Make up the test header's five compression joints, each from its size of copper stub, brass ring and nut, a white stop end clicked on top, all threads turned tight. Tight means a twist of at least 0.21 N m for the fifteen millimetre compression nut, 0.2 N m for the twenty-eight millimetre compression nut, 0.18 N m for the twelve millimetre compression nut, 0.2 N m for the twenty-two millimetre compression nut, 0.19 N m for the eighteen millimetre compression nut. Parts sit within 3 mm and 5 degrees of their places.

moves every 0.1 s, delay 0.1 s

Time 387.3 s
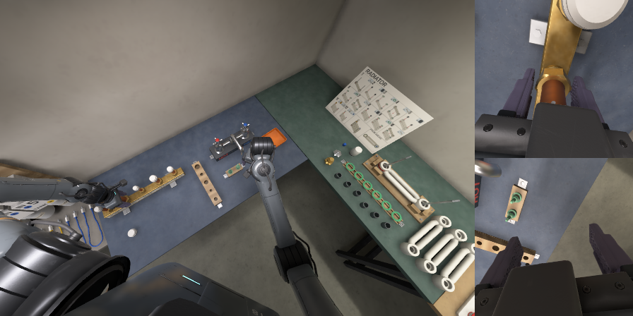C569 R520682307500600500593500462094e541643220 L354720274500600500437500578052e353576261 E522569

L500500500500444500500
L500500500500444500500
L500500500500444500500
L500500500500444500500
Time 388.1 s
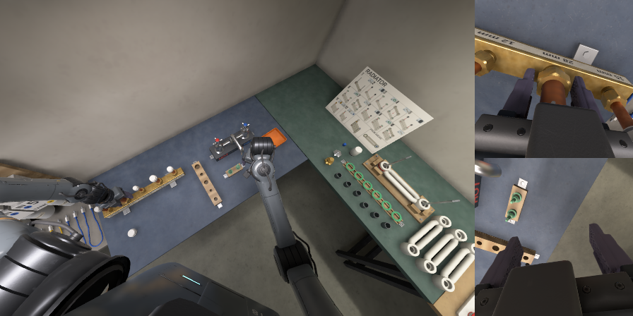C569 R520682307500600500593500462094e541643220 L354721274500600500431500428052e353576261 E522569

L500500500500444500500
L500500500500444500500
L500500500499444500500
L500500500499444500500
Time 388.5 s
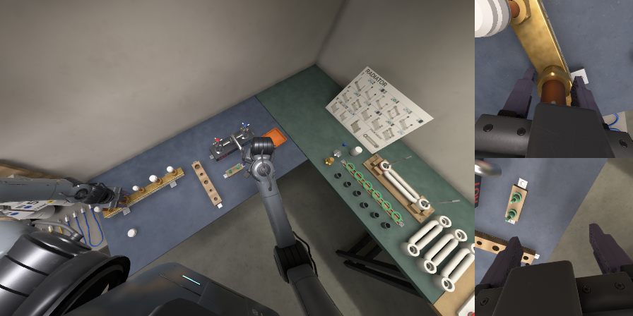C569 R520682307500600500593500462094e541643220 L354721274500600500509500400052e353576261 E522569

L500500500500444500500
L500500500500444500500
L500500500500444500500
L500500501500444500500
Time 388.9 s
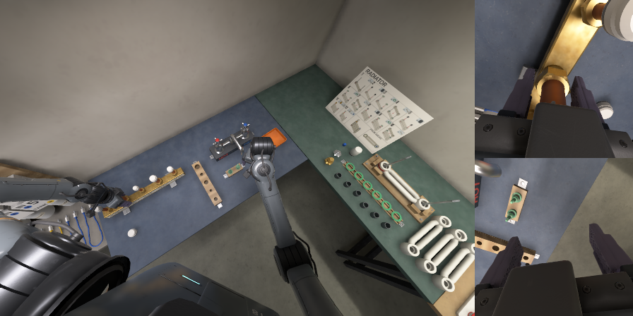C569 R520682306500600500593500462094e541643220 L354721274500600500581500441052e353576261 E522569

L500500500500444500500
L500500500500444500500
L500500500500446500500
L500500500500454500500
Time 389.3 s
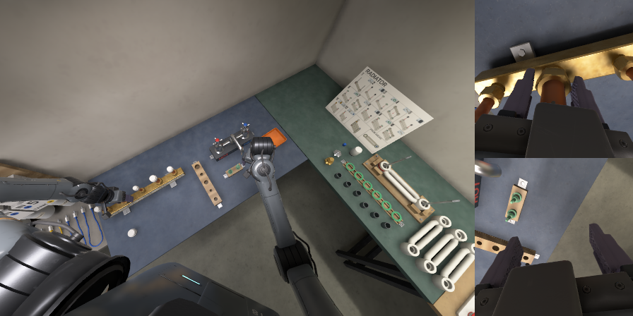C569 R520682307500600500593500462094e541643220 L354721274500600500598500522052e353576261 E522569

L500500500500464500460
L500500500500480500460
L500500500500493500460
hold
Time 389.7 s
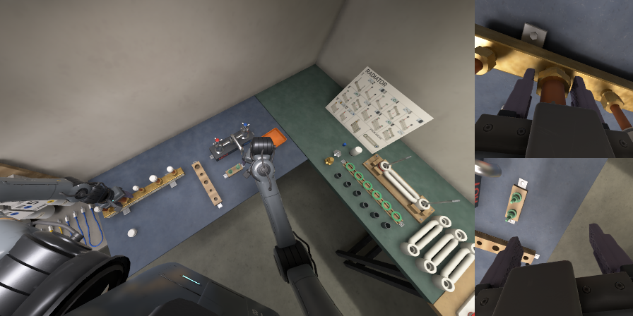C569 R520682307500600500593500462094e541643220 L354721274500600500573500569052e353576261 E522569

hold
L500500500500501500460
hold
hold
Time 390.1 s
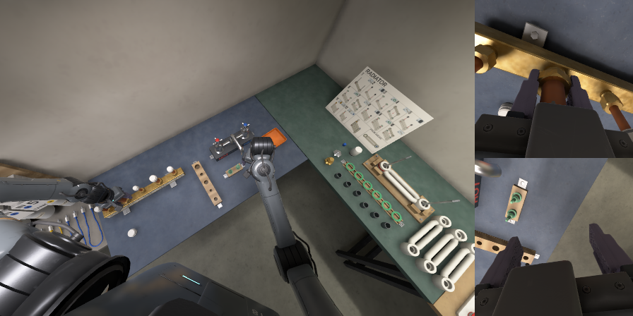C569 R520682307500600500593500462094e541643220 L354721274500600500572500569041e353576261 E522569

L500500500500516500500
L500500500500534500500
L500500500500546500500
L500500500500553500500
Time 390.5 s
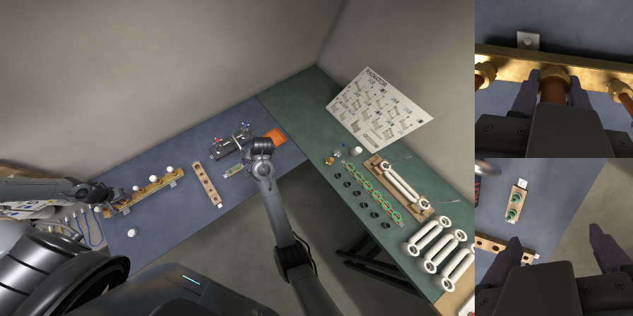C569 R520682307500600500593500462094e541643220 L354721274500600500591500541040e353576261 E522569

L500500500500555500500
L500500500500556500500
L500500500500556500500
L500500500500556500500
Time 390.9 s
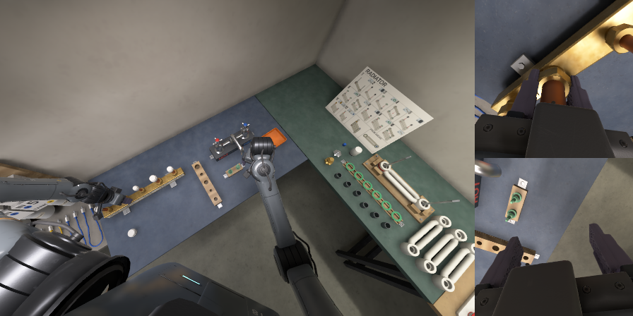C569 R520682307500600500593500462094e541643220 L354721274500600500592500460040e353576261 E522569

L500500500500556500500
L500500500500556500500
L500500500500556500500
L500500500500556500500
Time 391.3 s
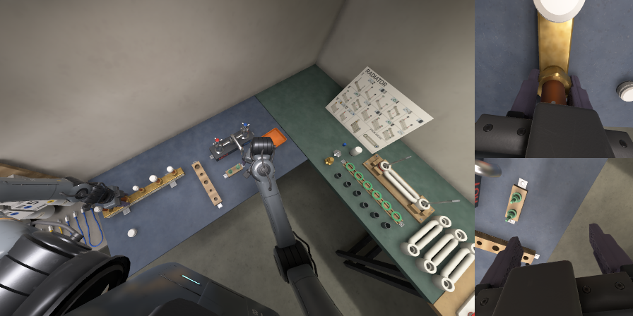C569 R520682307500600500593500462094e541643220 L354721274500600500530500405040e353576261 E522569

L500500500500556500500
L500500500500557500500
L500500500500556500500
L500500500500556500500
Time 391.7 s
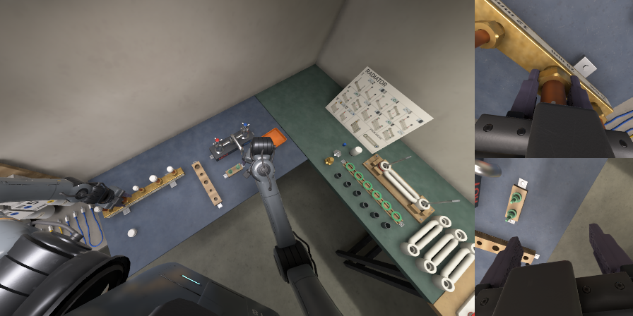C569 R520682307500600500593500462094e541643220 L354721274500600500448500415040e353576261 E522569

L500500500500556500500
L500500500500556500500
L500500500500556500500
L500500500500556500500
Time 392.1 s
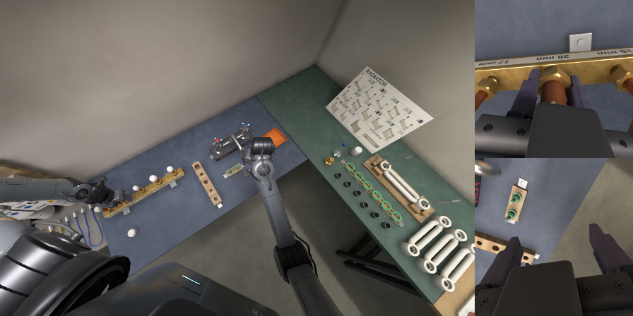C569 R520682307500600500593500462094e541643220 L354721274500600500402500483040e353576261 E522569

L500500500500556500500
L500500500500556500500
L500500500500556500500
L500500500500555500500
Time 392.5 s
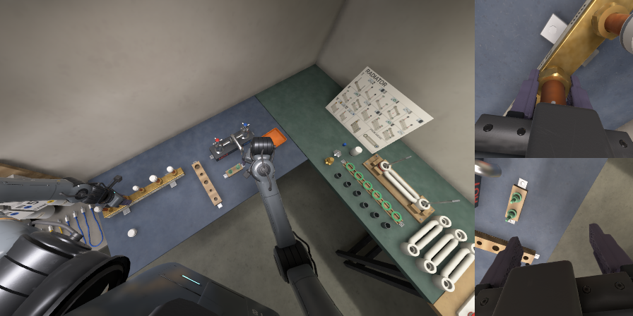C569 R520682307500600500593500462094e541643220 L354721274500600500422500562040e353576261 E522569

L500500500500547500500
L500500500500536500500
L500500500500520500500
L500500500500507500500
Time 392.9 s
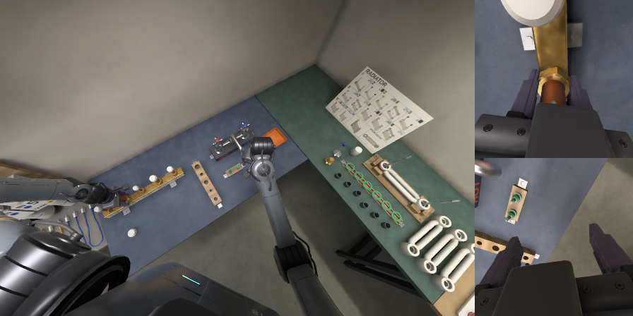C569 R520682307500600500593500462094e541643220 L354721274500600500474500596040e353576261 E522569

hold
hold
L500500500500500500512
hold
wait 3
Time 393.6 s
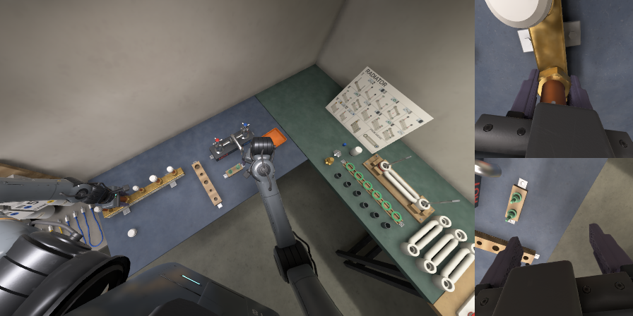C569 R520682307500600500593500462094e541643220 L354721274500600500477500597040e353576261 E522569

hold
L500500500500497500500
L500500500500483500500
L500500500500467500500
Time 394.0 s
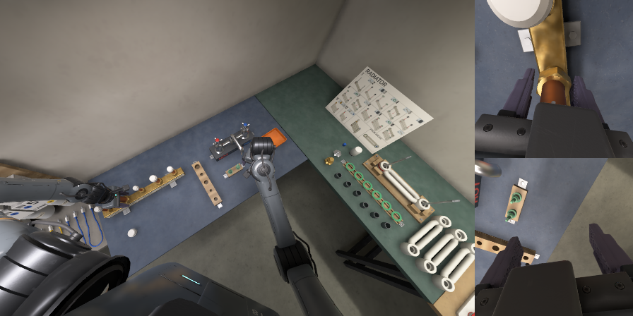C569 R520682307500600500593500462094e541643220 L354721274500600500475500597052e353576261 E522569

L500500500500454500500
L500500500500447500500
L500500500500444500500
L500500500500443500500
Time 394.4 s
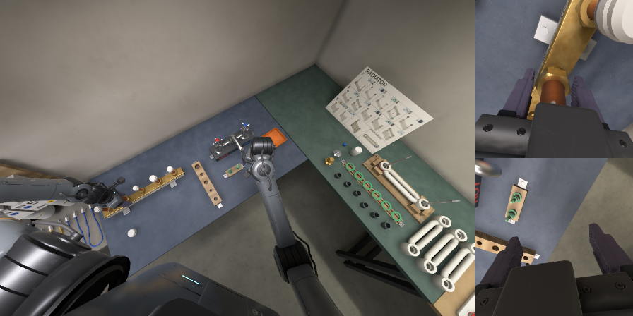C569 R520682307500600500593500462094e541643220 L354721274500600500422500563052e353576261 E522569

L500500500500444500500
L500500500500444500500
L500500500500443500500
L500500500500443500500
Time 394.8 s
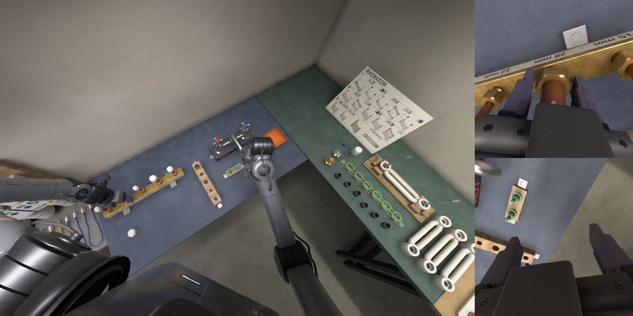C569 R520682307500600500593500462094e541643220 L354721274500600500402500482052e353576261 E522569

L500500500500443500500
L500500500500443500500
L500499500500444500500
L500499500500445500500
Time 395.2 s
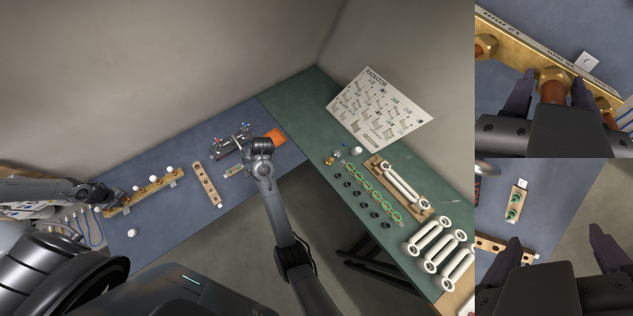C569 R520682307500600500593500462094e541643220 L354721274500600500450500413052e353577261 E522569

L500500500500453500500
L500500500500464500460
L500500500500480500460
L500500500500493500460
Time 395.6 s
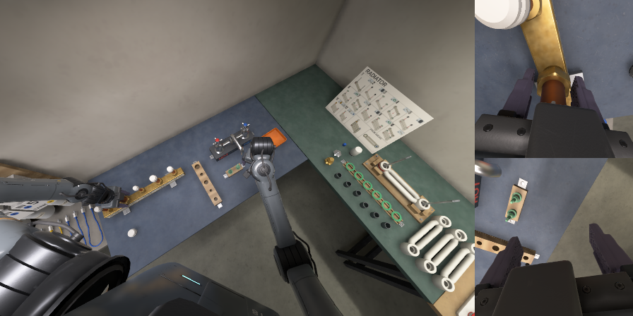C569 R520682307500600500593500462094e541643220 L354721274500600500518500402052e353576261 E522569

hold
L500500500500500500460
L500500500500501500490
L500500500500501500490
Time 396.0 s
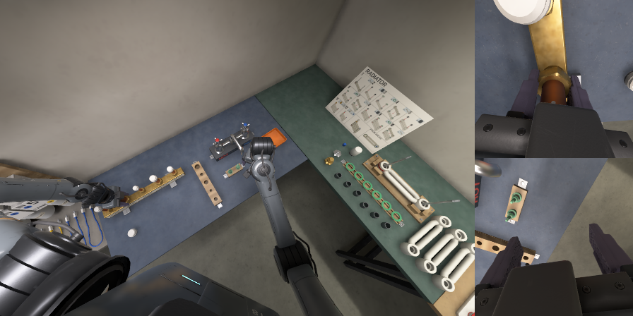C569 R520682307500600500593500462094e541643220 L354721274500600500524500403041e353576261 E522569

L500500500500500500490
hold
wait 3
L500500500500516500500
L500500500500534500500
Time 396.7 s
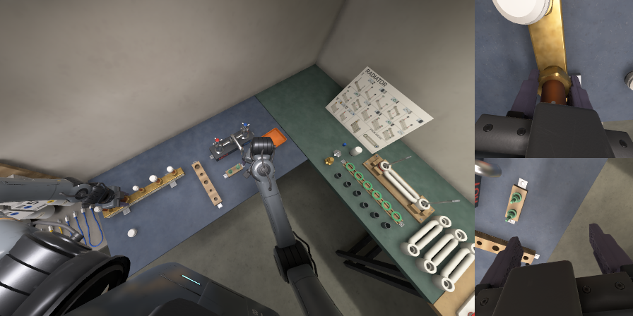C569 R520682307500600500593500462094e541643220 L354721274500600500521500402041e353576261 E522569

L500500500500546500500
L500500500500552500500
L500500500500555500500
L500500500500556500500
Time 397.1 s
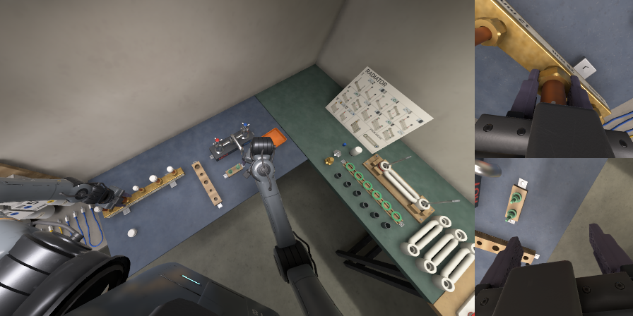C569 R520682307500600500593500462094e541643220 L354721274500600500452500412041e353576261 E522569

L500500500500557500500
L500500500500556500500
L500500500500556500500
L500500500500556500500
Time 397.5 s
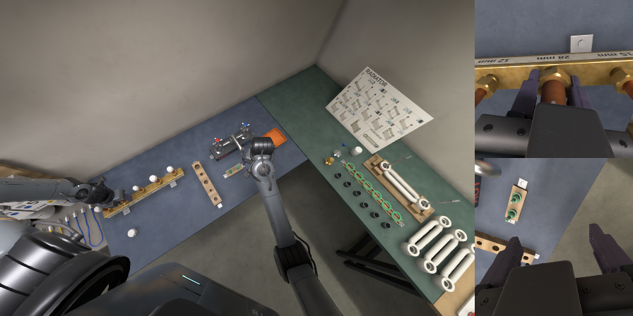C569 R520682307500600500593500462094e541643220 L354721274500600500402500479041e353576261 E522569

L500500500500556500500
L500500500500556500500
L500500500500556500500
L500500500500554500500
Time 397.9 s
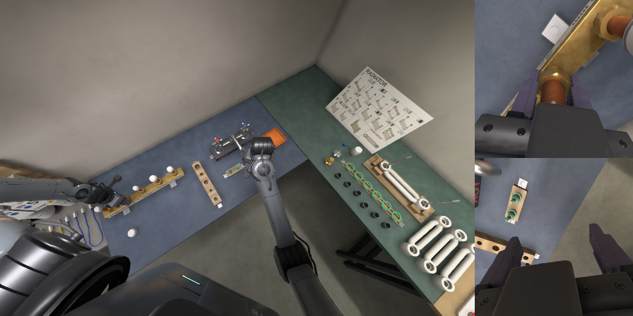C569 R520682307500600500593500462094e541643220 L354721274500600500420500560041e353576261 E522569

L500500500500543500500
L500500500500531500500
L500500500500521500500
L500500500500515500500
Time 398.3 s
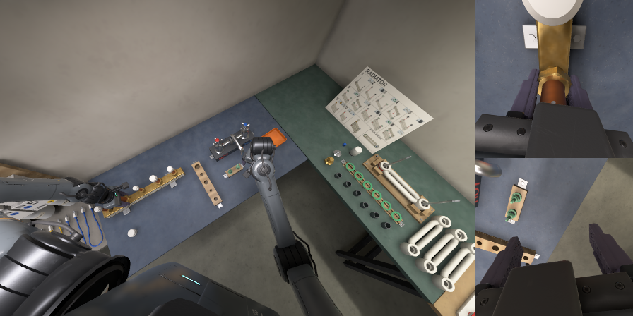C569 R520682307500600500593500462094e541643220 L354721274500600500466500594041e353577261 E522569

L500500500500510500500
L500500500500506500500
L500500500500504500500
L500500500500504500500
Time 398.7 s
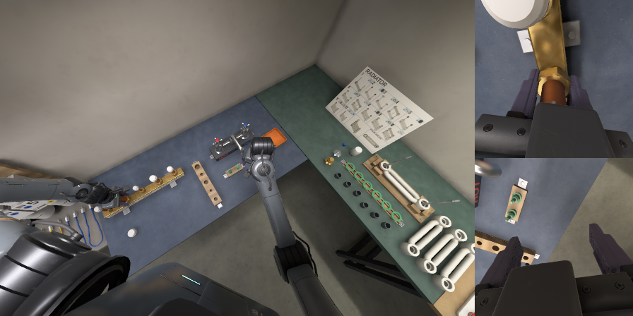C569 R520682307500600500593500462094e541643220 L354721274500600500478500598040e353577261 E522569

L500500500500505500500
L500500500500506500500
L500500500500499500500
hold
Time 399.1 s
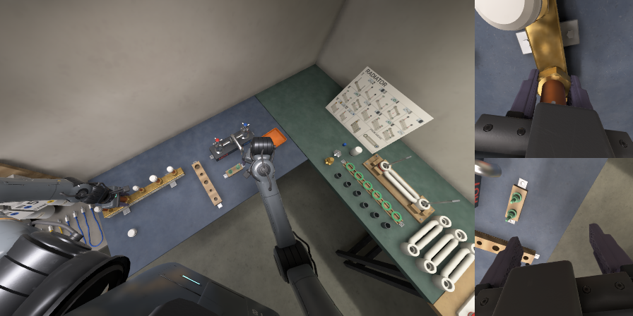C569 R520682307500600500593500462094e541643220 L354721274500600500482500598041e353577261 E522569

hold
L500500500500500500500
hold
L500500500500500500512
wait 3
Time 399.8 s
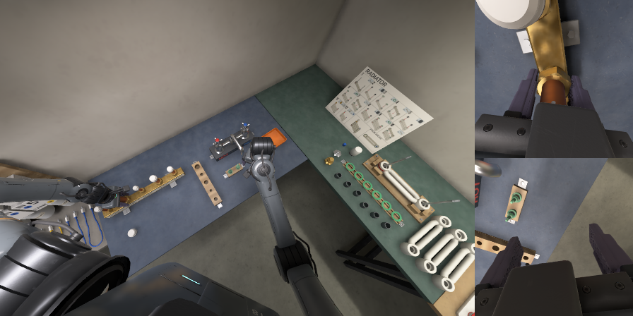C569 R520682307500600500593500462094e541643220 L354721274500600500480500598051e353577261 E522569

L500498500
L500489500
L500477500
L499461500
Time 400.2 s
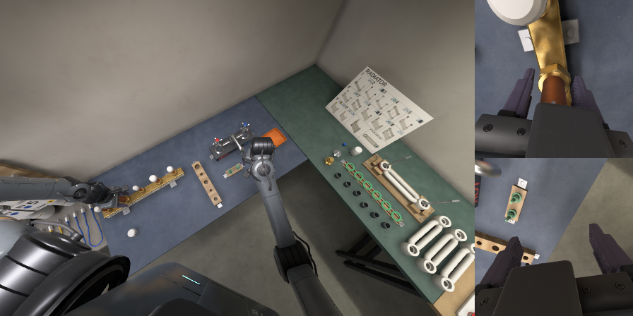C569 R520682306500600500593500462094e541643220 L354718274500600500480500598053e353574262 E522569

L500452499500497500504
L501456496500485500500
L502469492500470500500
L503485488500457499500
